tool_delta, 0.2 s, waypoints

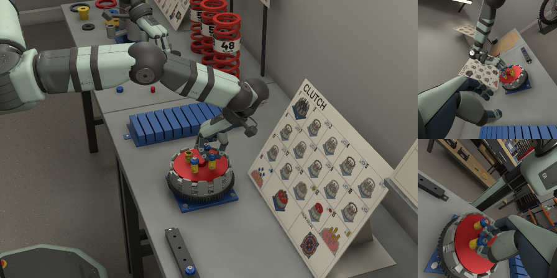R 1 934 1278, 0 100 0, -100 0 9, 15, tips 12 26 104, 21 53 105, 5 53 106, -8 34 49. L -152 801 1534, 4 97 -26, -76 20 62, 29, tips 13 -18 105, 20 -60 105, 5 -60 106, -8 -34 55. Base. Camera 1054, -1 57 82, 100 1 0

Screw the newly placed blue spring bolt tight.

R500500500500499556485t503510497i498494498m499493497r500501499 L500500500500500500499t500500500i500500500m500500500r500500499 B500500500
